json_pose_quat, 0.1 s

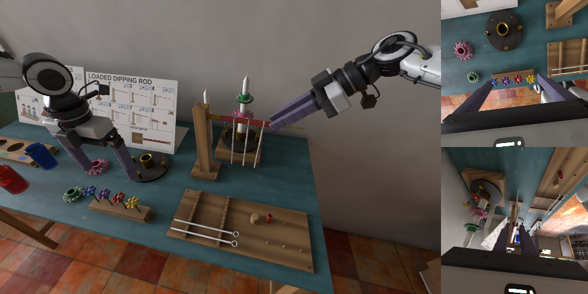R 586 -38 262, 1 71 -71, -100 1 0, 26. L 395 383 170, 0 0 -100, 0 -100 0, 128. Base. Camera 151 18 553, 71 16 -68, 22 -98 0
{"right": {"position": [0.586, -0.038, 0.262], "rotation": [0.272, -0.651, 0.655, 0.269], "gripper": 0.026}, "left": {"position": [0.395, 0.383, 0.170], "rotation": [0.000, -1.000, -0.001, 0.000], "gripper": 0.128}, "base": [0.000, 0.000, 0.000]}

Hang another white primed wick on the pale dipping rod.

{"right": {"position": [0.565, -0.038, 0.281]}}
